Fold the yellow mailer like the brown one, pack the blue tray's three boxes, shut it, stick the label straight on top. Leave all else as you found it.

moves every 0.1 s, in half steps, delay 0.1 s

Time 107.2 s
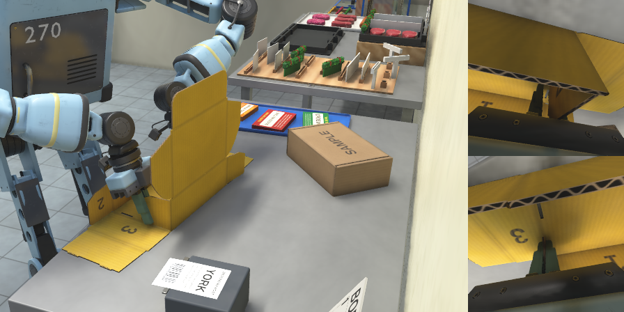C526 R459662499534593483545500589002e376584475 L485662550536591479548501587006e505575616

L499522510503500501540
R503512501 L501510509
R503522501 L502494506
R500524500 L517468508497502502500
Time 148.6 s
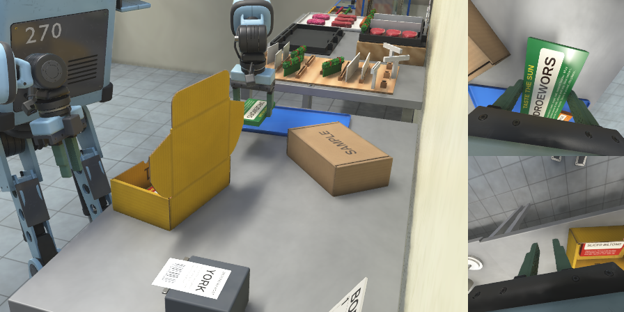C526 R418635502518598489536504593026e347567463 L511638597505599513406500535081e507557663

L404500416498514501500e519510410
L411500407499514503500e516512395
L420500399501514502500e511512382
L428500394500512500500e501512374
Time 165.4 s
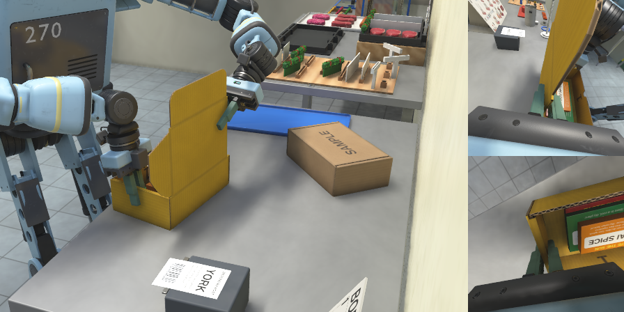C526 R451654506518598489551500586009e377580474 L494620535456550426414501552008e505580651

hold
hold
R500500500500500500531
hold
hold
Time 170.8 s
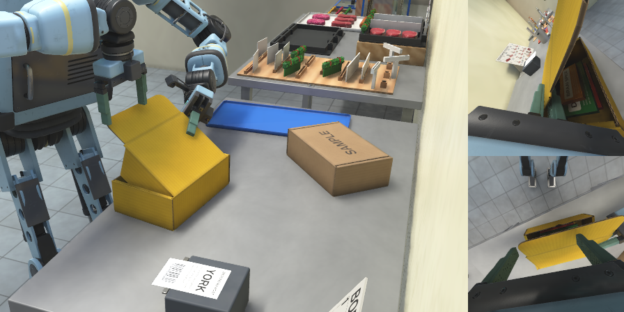C526 R444612535502600505550495586110e392557478 L477631545493528404453584528008e484602674

R530504581490500504500
R518502548
R505500516
hold
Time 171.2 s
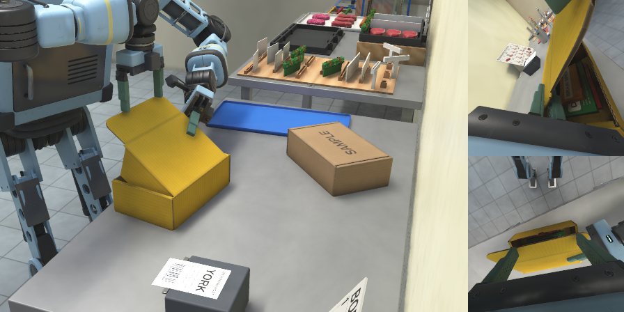C526 R449612549500600499551501586110e402557487 L477631545493528404453584528008e484602674

hold
R496534498 L497500499
R493566497 L497500499496500498500
R490574499
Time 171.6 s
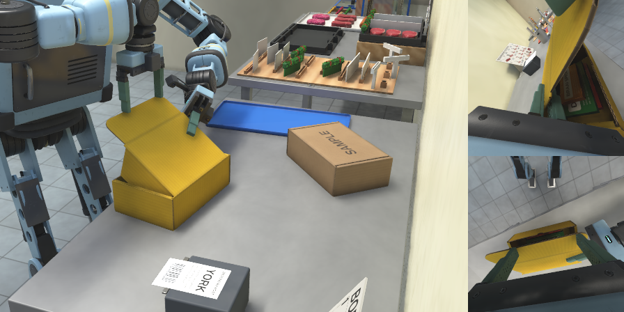C526 R449617549500600500550500586110e402560487 L477631545493528404454584528008e483602674

R490562504
R502556496
R519550488499498503500
R530540481
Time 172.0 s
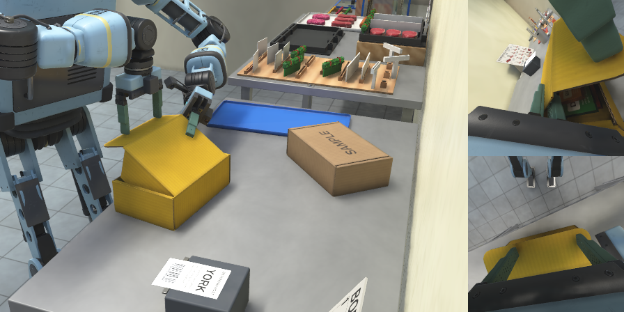C526 R449629548501600500550499586110e401566488 L477632545494528404455585528008e483603674

R535530478
R537520476
R534510479497502499500 L497500502497500499500
R520512487495502492500 L494506502495500492500
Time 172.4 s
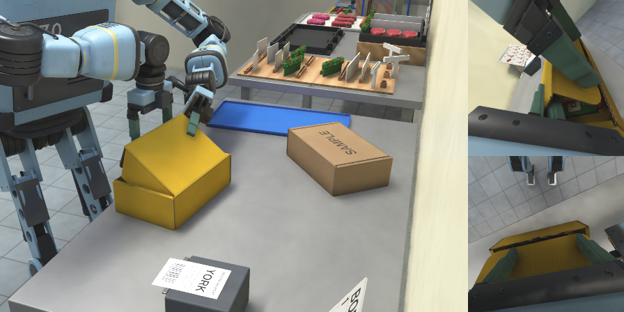C526 R456634544499600500549500587110e403568490 L477631545493527404454585527008e484602674

R507520496491502482500 L490514504490502485500e468526509
R502524499489502479500 L489516505488502481500
R502524499489502479500 L489518505488500481500
R503526498490502480500 L489520505488500481500
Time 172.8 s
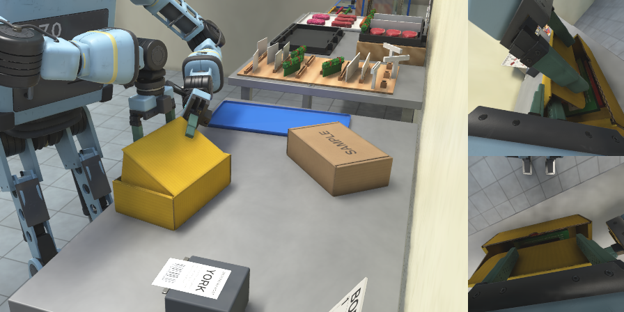C526 R457638544511599494549500587109e402569489 L477633546496522403464591522008e477608675

R499516498491502482500 L489518505489500483500
R480476506497500495500 L490512504492502491500
R463434509503498508500
R476428496507498515500 L497504502497500499500
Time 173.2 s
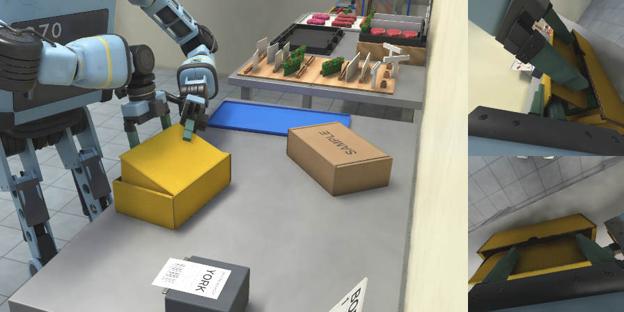C526 R454637545517598491548500588110e400567487 L475636546498517401473595517008e474610675

R501444478508500516500
R528472461508502516500
R539498454507500515500
R527520468507500512500
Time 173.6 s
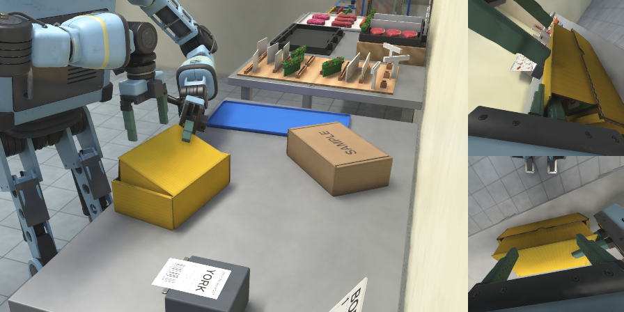C526 R456627539506600496548500588110e400563486 L475636546498517401474595517008e474610676

R511532488506500510500
R502524499
hold
hold
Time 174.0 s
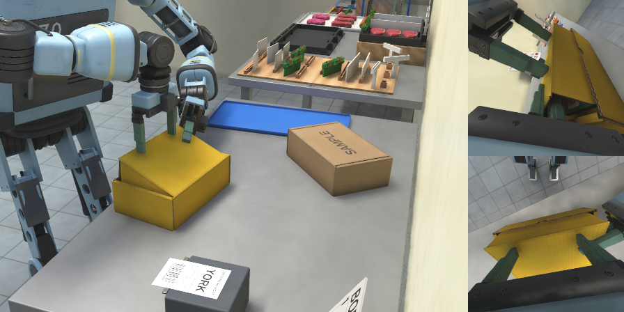C526 R458632536500600500548500588109e400566487 L475637546498517402474595517008e473610676

hold
hold
L500496500
L500494500
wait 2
L500494500498500501514
hold
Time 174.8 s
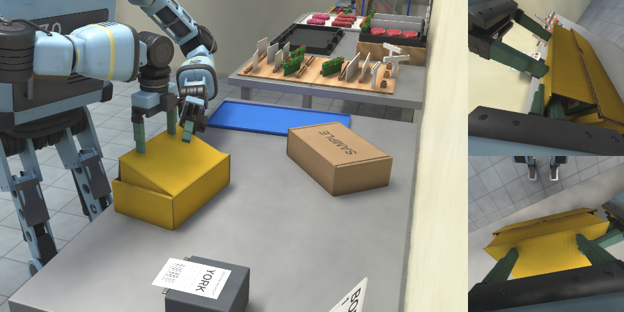C526 R458632536500600500548500588110e400566486 L475637546498517402474595517008e474610676

hold
hold
L500500514
L500496538
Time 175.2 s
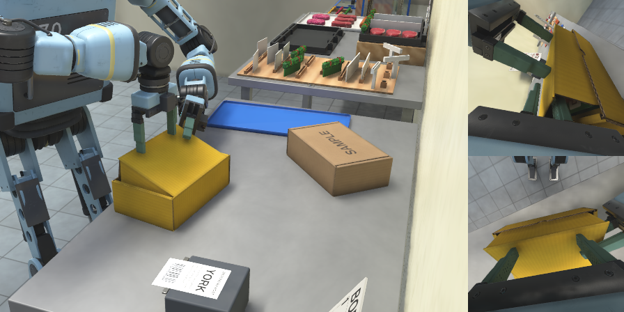C526 R458632536500600500548500588110e400566486 L475636547498517401473595517022e473610677

L502492556
L504490562
L504490562e505450549
L502490560
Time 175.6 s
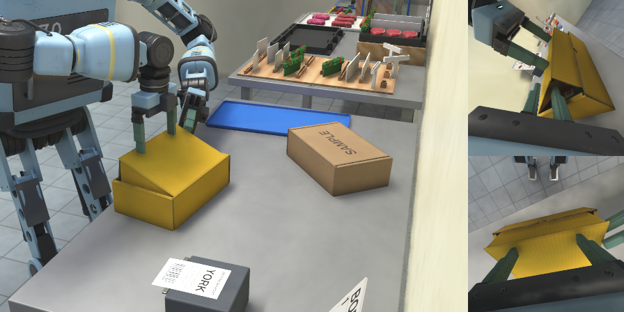C526 R458632537500600500548500588110e400566486 L475634560498517401473595517022e474600687

L502494544
L498496520
R498512501
R494532502
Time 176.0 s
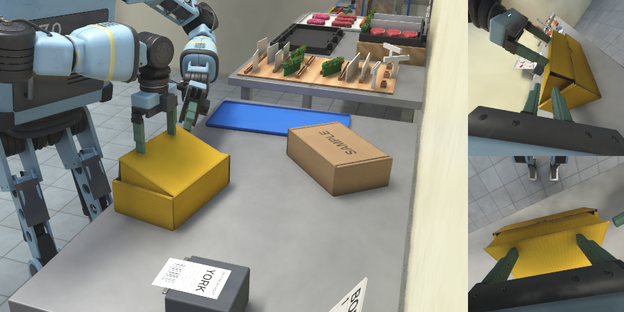C526 R458633537500600500548500588110e400566487 L475633566498516401474595516022e474595692

R492546503 L500502500
R493548500
R496542500
R497534499
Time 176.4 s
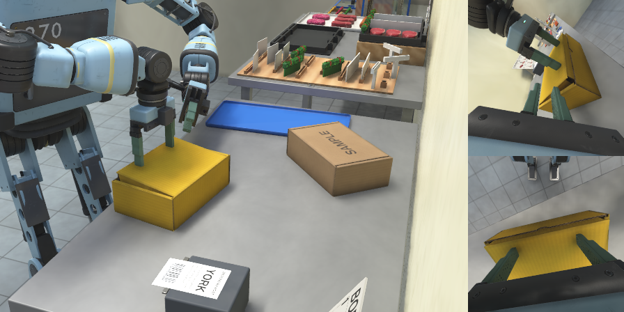C526 R456642537500600500548500588110e399571487 L475633566498516401474595516022e474595692

R498526501
R498524501
R500520500
hold
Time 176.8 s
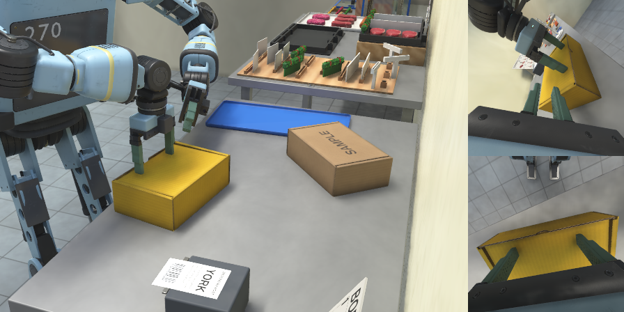C526 R456645537501600500548500588109e399573488 L475633566498516401474595516022e474595692

R499500498
R500460500
R498420489503508498460
R494400468506524487460
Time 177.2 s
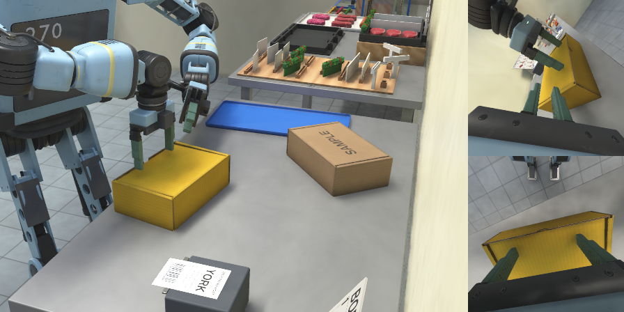C526 R456637536502600501550499587103e398569485 L476633566498516401473595516022e474595692

R494416445507536481460
R502440425509538480460
R510466411509538480462
R514486399508538479500
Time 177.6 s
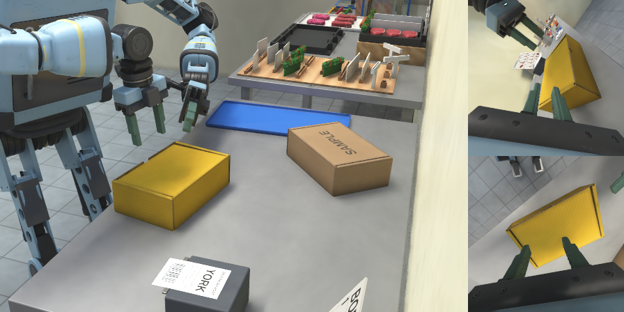C526 R457623521517598504571485569045e384563474 L475633566498516401474595516022e474595692

R517498392509538477500
R518500389509538477500
R517504388508538479500
R518508389508538479500
